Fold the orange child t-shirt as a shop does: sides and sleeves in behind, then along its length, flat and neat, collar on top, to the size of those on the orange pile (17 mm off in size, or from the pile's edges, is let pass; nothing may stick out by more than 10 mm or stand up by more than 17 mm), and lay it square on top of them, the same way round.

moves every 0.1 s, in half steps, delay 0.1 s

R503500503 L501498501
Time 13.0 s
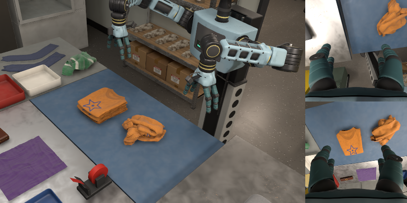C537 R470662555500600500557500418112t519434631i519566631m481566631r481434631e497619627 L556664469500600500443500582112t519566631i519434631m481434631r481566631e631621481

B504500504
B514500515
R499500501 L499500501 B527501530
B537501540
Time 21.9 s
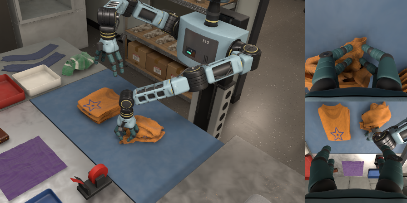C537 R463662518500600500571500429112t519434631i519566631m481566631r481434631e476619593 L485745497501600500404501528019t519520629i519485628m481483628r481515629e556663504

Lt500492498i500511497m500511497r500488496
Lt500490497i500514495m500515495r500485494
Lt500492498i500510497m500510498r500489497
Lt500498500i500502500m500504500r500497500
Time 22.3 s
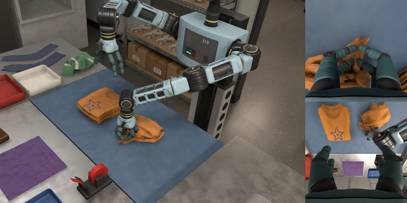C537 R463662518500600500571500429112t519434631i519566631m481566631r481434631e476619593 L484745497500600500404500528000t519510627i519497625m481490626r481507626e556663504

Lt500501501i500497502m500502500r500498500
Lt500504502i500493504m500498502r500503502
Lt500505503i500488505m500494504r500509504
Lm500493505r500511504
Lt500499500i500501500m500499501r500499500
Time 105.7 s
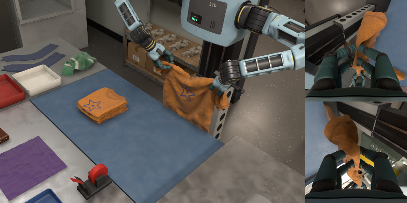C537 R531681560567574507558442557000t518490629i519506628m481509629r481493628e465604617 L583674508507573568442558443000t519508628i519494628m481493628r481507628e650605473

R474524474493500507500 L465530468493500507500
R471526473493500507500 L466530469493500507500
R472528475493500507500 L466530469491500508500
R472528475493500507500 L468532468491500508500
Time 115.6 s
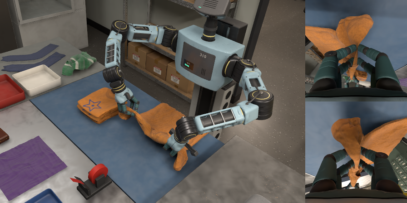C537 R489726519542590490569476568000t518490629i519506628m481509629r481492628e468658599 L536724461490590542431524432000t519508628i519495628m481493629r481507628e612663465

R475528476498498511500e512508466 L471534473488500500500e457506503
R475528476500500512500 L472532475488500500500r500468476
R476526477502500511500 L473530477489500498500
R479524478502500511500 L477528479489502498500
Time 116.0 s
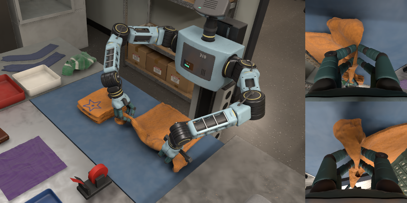C537 R484731514537593490569480569000t518490629i519506628m481509629r481492628e469659593 L530730456490592537430520431000t519508628i519495628m481493629r481507628e605664465

R483520485501498509500 L482522483
R488514489 L488516489494502499500
L494508494
R499502498499500503500 L497502499497500499500
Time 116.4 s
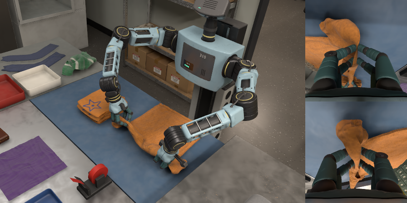C537 R481735511532594492570482570000t518490629i519506628m481509629r481492628e471661589 L527735452492594533430518431000t519508628i519495628m481493629r481507628e600666467

hold
hold
hold
hold
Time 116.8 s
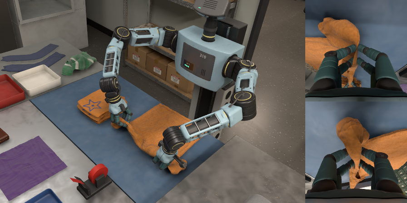C537 R480735510531595492570483570000t518490629i519506628m481509629r481492628e471661588 L526735452492595532430517431000t519508628i519495627m481493629r481507628e599666467

Li500531476
R501498502 L503498501
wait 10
R500500500502500499500 L498500501498500501500
R499504498504500500500 L496502498497500502500
R497508495508500497500 L494506494492500503500
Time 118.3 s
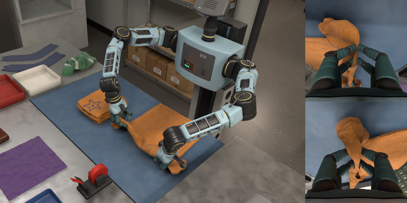C537 R480735510531595492570483569000t518490629i519506628m481509629r481492628e471661588 L526735451492595532430517431000t519508628i519495627m481493629r481507628e599666467

R496512493511498498500 L489510490490500504500
R495514492512498497500 L485514488486502504500
R494516490514498496500 L484516486484502505500
R492518488516498495500 L484516486483502506500
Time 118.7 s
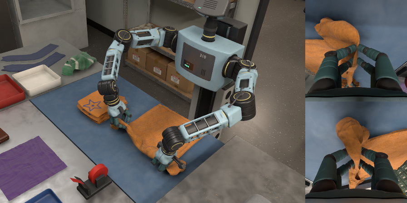C537 R479737509533594497569478569000t518490629i519506628m481509629r481492628e473663583 L525737450490596527430513430000t519508628i519495627m481493629r481507628e598666467

R492518488516498495500 L484518486483500506500
R491520486518498495500 L481518486482500505500
R494518487518498495500 L481518486482500505500
R495516489517496496500 L483516487483500504500
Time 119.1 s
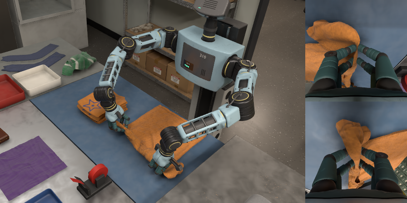C537 R478740507536593507567469567000t518490629i519506628m481509629r481492628e479668574 L522740447488598518429504430000t519508628i519495627m481493629r481507628e597667467

R499510491512496497500 L485514488485500502500
R500506496508498497500 L490510492488500500500
R503502501e574546453 L492506495491500501500
Re555532467 L496504498
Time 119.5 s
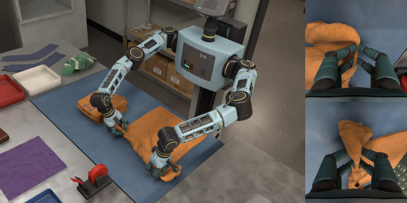C537 R477743504538591515565462565000t518490629i519506628m481509629r481493628e490676563 L519743444486599509429497430000t519508628i519495627m481493629r481507628e595667468

hold
R504500510501500502500
hold
hold
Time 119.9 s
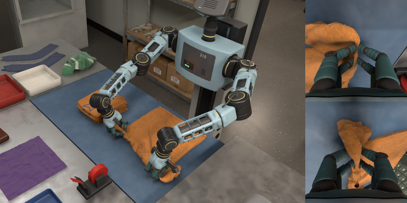C537 R477743504539591516565461565000t518490629i519506628m481509629r481493628e497680559 L518744443486599507429495430000t519508628i519495627m481493629r481507628e594667468

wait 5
Rt500523487i500470478m500467477r500532477
Rt500521488i500471480m500469479r500530479
Rt500521489i500472481m500470480r500529480
Rt500514494i500482490m500479489r500520489
Rt501500500i500501500m500498499r500501499
Rt500493502i500511503m500508502r500490502
Rt500492502i500513503m500510502r500489502
Rt500491502i500513503m500510502r500489502
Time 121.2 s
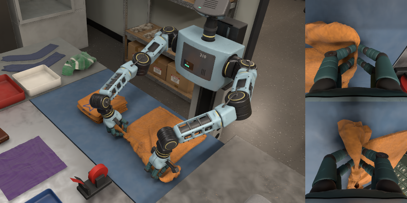C537 R477743504539591516565461565004t519488629i519509629m481510629r481490629e497680559 L518744443486599507429495430000t519508628i519495627m481493629r481507628e594667468

Rt500496500i500506501m500505501r500495501
Rt500499500i500501500
Rt500498500i500502500m500503500r500497500
hold
R500498504498500501500t500496500i500504500m500504500r500496500e482492513
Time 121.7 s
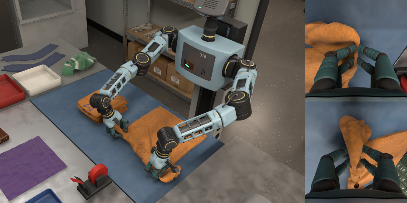C537 R477743504539591516565461565022t518481631i519519631m481519631r481481631e497680559 L518744443486599507429495430000t519508628i519495627m481493629r481507628e594667468

R498498504495500508500e439474541
R501492509488500515500t500497500i500503500m500503500r500497500
R505482516480500520500
R509472518475500523500t500498500i500502500m500502500r500498500
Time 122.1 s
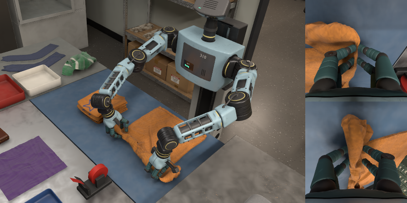C537 R476743504535593515566465566029t518477631i519523631m481523631r481477631e489676564 L518744443486599507429495430000t519508628i519495627m481493629r481507628e594668468

R509464518472500527500
R508460516471500528500t500499500i500502500m500502500r500499500
R505458516472500527500t500499500m500501500
R505458516476500522500r500499500
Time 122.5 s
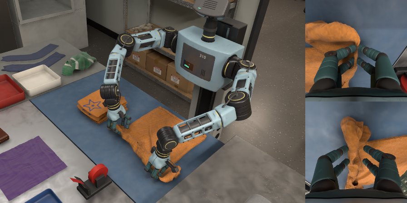C537 R477738506520598500570486570033t518475631i519525631m481525631r481475631e476664579 L518744443486599507429495430000t519508628i519495627m481493629r481507628e594668468

R506458517
R506458520494500506500
R506456520
R507454522
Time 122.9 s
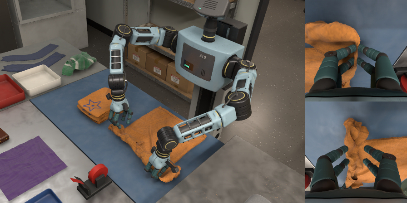C537 R477731508510599490571500570035t518475631i519526631m481525631r481475631e472657588 L518744443486599507429495430000t519508628i519495627m481493629r481507628e594668468

R507450526
R509450530
R509452530
R509456525
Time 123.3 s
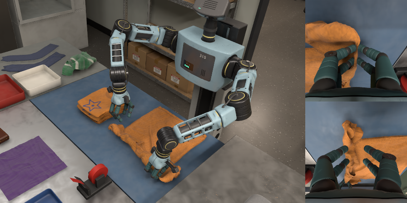C537 R478724512510599490571500570035t518475631i519526631m481525631r481475631e471652593 L518744443486599507429495430000t519508628i519495627m481493629r481507628e594668468

R507464522
R505474516
hold
R503492505
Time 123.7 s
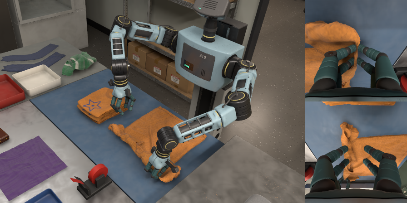C537 R480717515510599490571500570035t518475631i519526631m481525631r481475631e470649597 L518744443486599507429495430000t519508628i519495627m481493629r481507628e594668468

hold
hold
hold
R504504495499498503500
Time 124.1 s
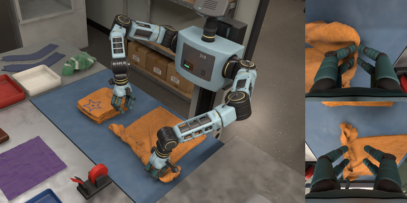C537 R480716516510599490571500570035t518475631i519526631m481525631r481475631e470649597 L518744443486599507429495430000t519508628i519495627m481493629r481507628e594668468

R506510487
R507518474500496507500
R509526466499494510500
R512534459500492512500
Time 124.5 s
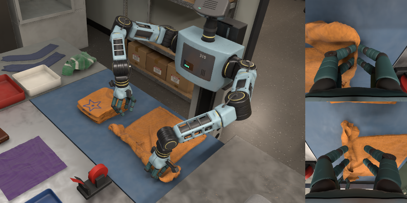C537 R480718513508599490570502572035t518475631i519526631m481525631r481475631e471649595 L518744444486599507429495430000t519508628i519495627m481493629r481507628e594668468

R514540455499490513500
R514544458500490514500
R512548464498488515500t500501500i500498500m500499500r500501500
R509550473498490515500i500499500
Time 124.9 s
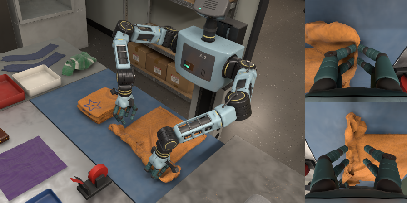C537 R482725506501600491565506575035t518475631i519526631m481525631r481475631e474652586 L518744443486599507429495430000t519508628i519495627m481493629r481507628e594668468

R506552480498490515500
R502554489500492512500
R500554493
R499552498
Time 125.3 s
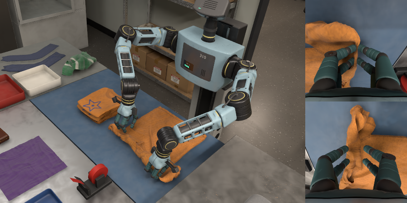C537 R483734502494599491561511579033t518475631i519525631m481524631r481475631e477655580 L518744443486599507429495430000t519508628i519495627m481493629r481507628e594668468

R498550501
R499540503498500501500
R501530502m500501500
R501518502
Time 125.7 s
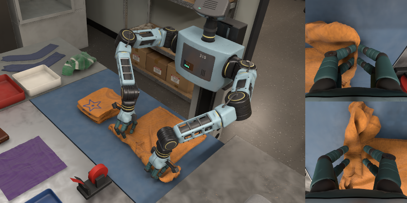C537 R482742502493599491560512579033t518475631i519525631m481524631r481475631e477659578 L518744443486599507429495430000t519508628i519495627m481493629r481507628e594668468

hold
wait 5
R499500503
R499502503
R501504502i500499500m500499500
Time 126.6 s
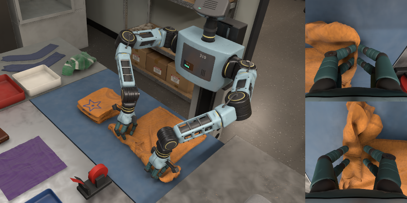C537 R482744501493599490560512579033t518475631i519525631m481525631r481475631e477660578 L518744443486599507429495430000t519508628i519495627m481493629r481507628e594668468

R502502503t500507498i500489497m500489497r500511497
Rt500514496i500478493m500479493r500521493
Rt500518494i500473489m500473490r500526490
Rt500511497i500483494m500483494r500516494
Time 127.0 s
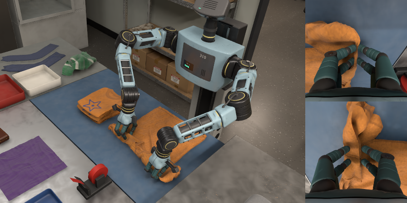C537 R483745502493599490560512579019t518481629i519516629m481517629r481483629e477661577 L518744443486599507429495430000t519508628i519495627m481493629r481507628e594668468

Rt500504499i500494498m500493498r500507498
Rt500500501i500501501m500499500r500502500
R502500503t500494503i500509504m500506503r500495503
Rt500491503i500514505m500512504r500489504
Rt500491503i500514504m500512504r500488504
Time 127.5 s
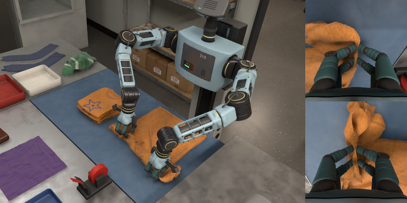C537 R483745502493599490560512579007t518486629i519509628m481511628r481489628e477661578 L518744443486599507429495430000t519508628i519495627m481493629r481507628e594668468

hold
Rt500500501i500503501m500502501r500498501
Rt500501500
Rt500504499i500496499m500496499r500506498
Rt500507497i500490497m500490497r500511496
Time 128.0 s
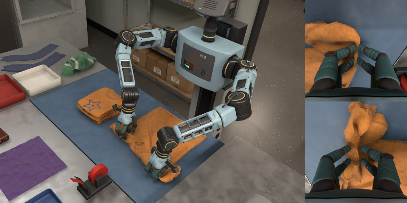C537 R483745502493599490560512579023t518480631i519519631m481519631r481480631e477661578 L518744443486599507429495430000t519508628i519495627m481493629r481507628e594668468

Rt500510497i500485495m500485495r500516495
R502500503t500513495i500480492m500480492r500520492
Rt500513495i500481491m500481491r500519491
Rt500511496i500485493m500482492r500518492
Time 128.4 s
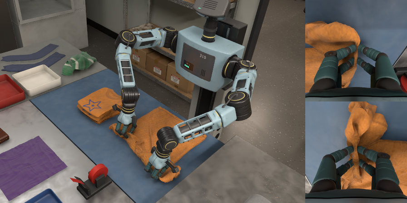C537 R483745502493599490560512579002t518490628i519507627m481509628r481491628e477661578 L518744443486599507429495430000t519508628i519495627m481493629r481507628e594668468

R500498504t500507497i500489495m500486494r500513494
Rt500508497i500487494m500485493r500515493
Rt500510496i500484492m500482491r500518491
R502498503i500485493r500517492
Rt500517492i500476486m500473484r500527484
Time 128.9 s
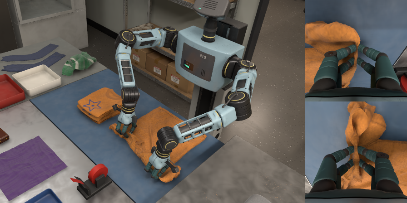C537 R483745502493599490560512579001t518490629i519507628m481509629r481491629e477661578 L518744443486599507429495430000t519508628i519495627m481493629r481507628e594668468

R502500503t500519489i500472482m500470480r500530480
R502500503t500519490r500529481
Rt500522487i500469477m500466475r500533476
Rt500523486i500468476m500465474r500534474
R502498503
R503500505
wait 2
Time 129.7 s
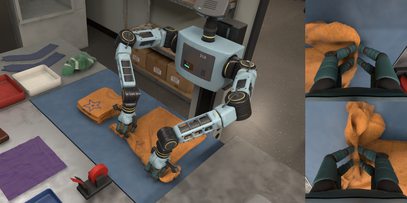C537 R483745503493599490560512579000t518491629i519507628m481509629r481492629e477660578 L518744443486599507429495430000t519508628i519495627m481493629r481507628e594668468

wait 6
R499492503
R499486503500502500500
R497478502502502499500
R496474500502504499500
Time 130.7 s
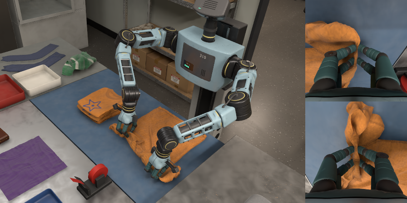C537 R483744503493599490560512579000t518491629i519507628m481509629r481492629e477660578 L518744443486599507429495430000t519508628i519495627m481493629r481507628e594668468

R490470499502506496500
R487470499502508496500
R483472496502510496500
R480474494503510498500
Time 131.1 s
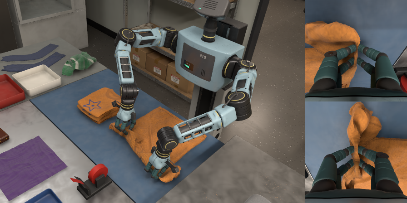C537 R482739502494600492563510577000t518491629i519507628m481509629r481492629e477659579 L518744443486599507429495430000t519508628i519495627m481493629r481507628e594668468

R476480489503512498500i500467476
R471482488503514498500
R469488484502514496500
R466490484502516496500
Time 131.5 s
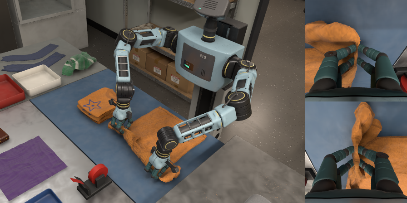C537 R477736500496600495569507572000t518491629i519507628m481509629r481492629e478659577 L518744443486599507429495430000t519508628i519495627m481493629r481507628e594668468

R468496483499516498500
R469502484498518501500
R470510483497518502500
R471516485495520503500
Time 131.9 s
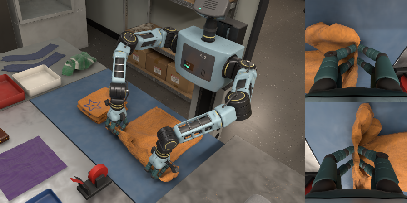C537 R472736497496600495576506565000t518491629i519507628m481509629r481492629e479661575 L518744443486599507429495430000t519508628i519495627m481493629r481507628e594668468

R474520486493518504500
R475520487493516504500
R482522490493512504500
R486522492492508503500
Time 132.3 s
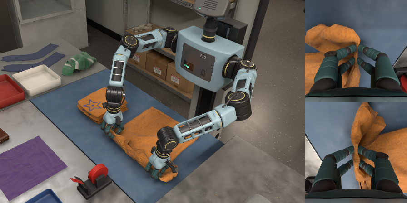C537 R467739494494600493581509557000t518491629i519507628m481509629r481492629e481664572 L518744443486599507429495430000t519508628i519495627m481493629r481507628e594668468

R490518495493506504500
R492514498493504504500r500535474
R496508500
hold
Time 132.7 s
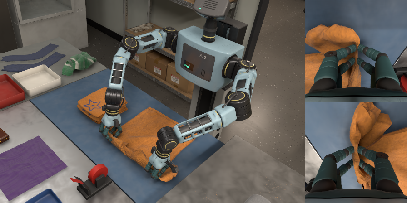C537 R465742493492599489583513554000t518491629i519507628m481508629r481492629e481666572 L518744443486599507429495430000t519508628i519495627m481493629r481507628e594668468

hold
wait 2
L501498502497498499500
R502498503498500501500i500469477m500466476r500534476 L502496503496498500500t499479488i500530478m500532476r500469478
R502498503497500502500t501521488i500470479m500468478r500532478 L499496503493498500500t499481489i500527481m500529479r500472481
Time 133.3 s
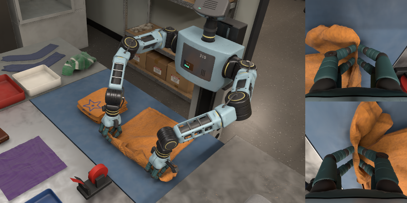C537 R465743493491599489583513554000t518491629i519507628m481508629r481492629e481666572 L518744443486599507429495430000t519508628i519495627m481493629r481507628e594668468

R501498502495498503500i500471481m500469479r500531479 L499496503491498501500t499482490i500525483m500528481r500474483
R498498501493498504500t500515493i500478487m500476486r500524486 L498496501488498500500t500487494i500518489m500521488r500481489
R497498499492498505500t500502499i500496498m500494497r500506497 L498494501487496501500t500499500i500501499m500504498r500497499
R497498499493498507500t500493502i500509503m500507502r500492502 L497494499485496502500t500508503i500489503m500491502r500510503
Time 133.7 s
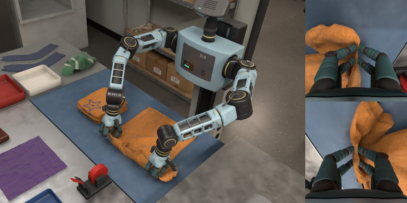C537 R465743492490599486583516554000t518491629i519507628m481509629r481491629e480665573 L518743443486599502430491429000t519508628i519495627m481493629r481507628e595666468

R496498498493498507500t500489502i500514503m500512502r500488502 L494496499485496502500t500511502i500485503m500487502r500514503
R495496496493498507500t500487502i500517503m500514502r500486502 L493496497484496501500t500514502i500483503m500485502r500517503
R494496494492498505500t500492501i500510501m500510501r500490501 L492496498486496500500t500507501i500490502m500491501r500509501
R493498493490498506500t500495500i500506500m500506500r500494500 L491494496487496501500t500505501i500494501m500494501r500506501
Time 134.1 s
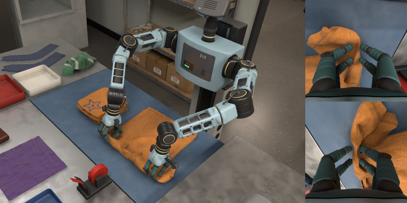C537 R464742492486597482581521554020t518481631i519518631m481518631r481482631e479664574 L517743443485599493431484429020t519519631i519483630m481483631r481518631e595664468

R492498491488496508500t500497500i500503500m500504500r500496500 L488494496486496504500t500503500i500496500m500496500r500503500
R489498486488496510500 L483496492486496509500
R483498477486496511500t500498500i500503500m500502500r500498500 L475496487486496511500t500503500i500497500m500497500r500503500
R479498471484496512500i500502500 L469496482487494513500
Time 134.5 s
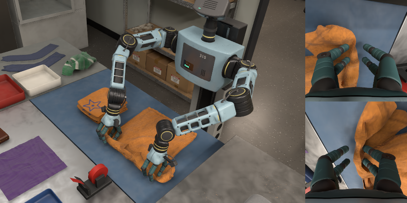C537 R463742490483595476579528554032t518476631i519524631m481524631r481476631e479664575 L515742441483597485434478429032t519524631i519476631m481476631r481524631e594663468

R477498467482496513500t500498500i500502500m500502500r500498500 L466496479486494516500t500502500i500498500m500498500r500502500
R480496472482496513500 L469496482488494515500r500502500
R487494480483498511500i500501500 L475494487488496515500
R491488489488498508500 L483488492
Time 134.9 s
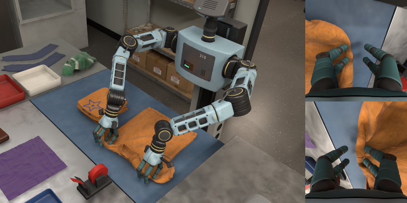C537 R459742484476591467576538553036t518474631i519526631m481526631r481474631e479665574 L509742437476595477438467429036t519526631i519474631m481474631r481526631e592664469

R495482496492500505500 L490480495494498506500
R497474499495500503500 L493472497496500505500
R500466500497500502500 L494464499496500505500
R500462500497500502500 L497460499e500482500
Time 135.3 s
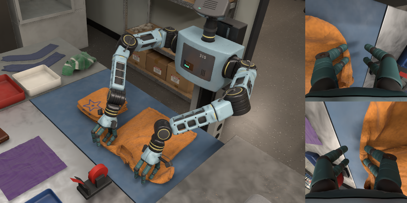C537 R457740482473589462574544551037t518473631i519526631m481526631r481474631e479663575 L507739436473592473441462429037t519527631i519473631m481474631r481527631e592663469

R501460502 L498460501e499478503
R499468503 L498466501498500501500e497484502
R499474503498500501500 L499474503
R501484502 L501484502
